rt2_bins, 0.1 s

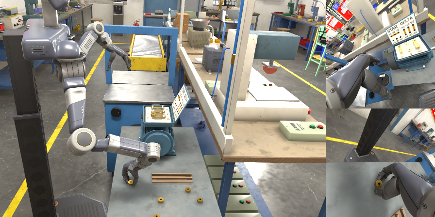R 298 -341 756, 0 -1 -100, -49 87 -1, 23, tips 15 26 124, 24 63 125, 7 63 125, -10 40 66, -21 39 59. L 351 88 1182, 0 0 -100, -100 0 0, 96, tips 15 12 123, 21 -106 124, 4 -106 125, -13 -107 122, -28 -104 102. Base. Camera 10 -1350 1631, 36 83 -42, 93 -37 5

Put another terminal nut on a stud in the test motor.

0 128 128 128 128 128 128 240 128 133 127 128 126 127 128 126 127 128 128 126 128 128 127 128 128 128 128 128 128 0 128 128 128 128 128 128 128 128 128 128 128 128 128 128 128 128 128 128
